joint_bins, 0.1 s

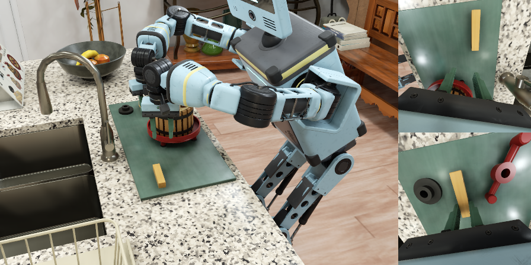R joints 138 35 -112 96 -75 79 -38, 536 -188 34, 1 -1 -100, -100 -8 -1, 21. L joints 137 29 -98 85 -73 93 -52, 552 145 114, -1 -1 -100, 95 -32 -1, 40. Torso joints 388. Base. Camera 801 1272 814, -27 -81 -52, -95 31 0

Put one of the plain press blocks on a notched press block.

128 128 128 128 128 128 128 28 126 132 126 123 126 127 133 93 128 128 128 128
